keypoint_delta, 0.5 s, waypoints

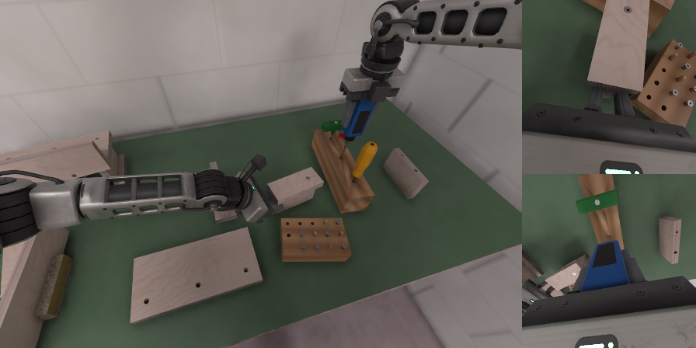R 232 333 451, 0 100 1, 99 0 15, 42. L 37 488 314, 64 71 31, 44 0 -90, 17. Base. Head 0 50. Camera 535, 0 77 64, 100 0 0

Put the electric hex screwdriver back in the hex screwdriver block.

R500545500510499502490499498 L500500500492500515507500484 B500500500 E501500
